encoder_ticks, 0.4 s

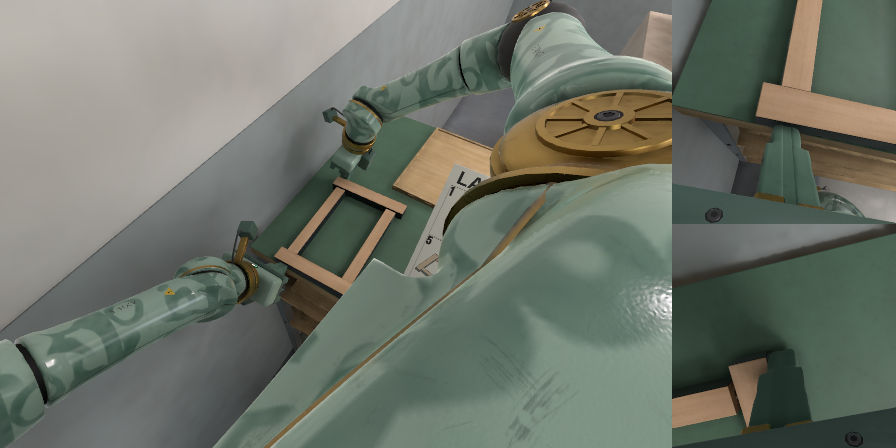R joints 68 73 -103 84 -109 46 -4, 414 -509 16, 21 1 -98, 12 -99 1, 0. L joints 72 -14 -123 65 73 -20 -159, 365 -230 15, 8 -64 -76, -99 -12 0, 0. Torso joints 427. Base. Head -52 54. Camera 84 -58 604, 36 -45 -81, -78 -62 0
2820,2881,872,3000,805,2571,2006,0,2863,1891,653,2790,2879,1818,233,0,427,0,0,2048,1462,2667

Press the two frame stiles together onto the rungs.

2821,2879,871,3048,758,2580,2070,0,2861,1885,654,2784,2882,1824,228,0,427,0,0,2048,1462,2667
